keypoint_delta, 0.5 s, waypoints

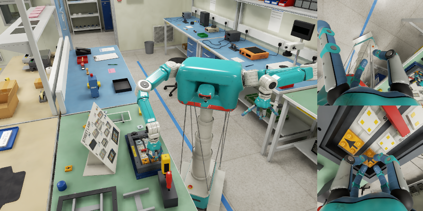R -50 1002 1027, 1 100 -1, 96 0 28, 26, tips 0 -18 124, 19 0 124, 0 21 124, -19 0 124. L 555 760 1083, 0 100 1, -1 1 -100, 22, tips 0 18 123, 95 0 110, 0 -18 124, -96 0 108. Base. Camera 1071, -1 53 85, 100 3 0

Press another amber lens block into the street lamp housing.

R501503499503499505489500501t500502500i497500499m500495500r503500500 L500500500499500495499500504t500499500i502500498m500500500r501500501 B500500500
